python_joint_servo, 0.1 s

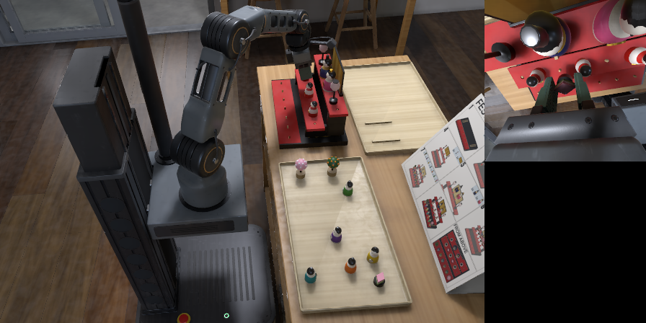R joints -49 24 91 -13 58 60, 417 360 143, 23 -2 -97, -8 -100 0, 31. Torso joints 349. Base. Camera 175 -831 962, 0 70 -72, 100 -6 -6
arm.servo_j([-0.859, 0.418, 1.584, -0.220, 1.016, 1.044])
arm.gripper.move(0.031)
torso.move(0.349)
base.move(0.000, 0.000, 0.000)

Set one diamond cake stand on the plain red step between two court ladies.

arm.servo_j([-0.864, 0.471, 1.574, -0.228, 0.956, 1.022])
arm.gripper.move(0.024)
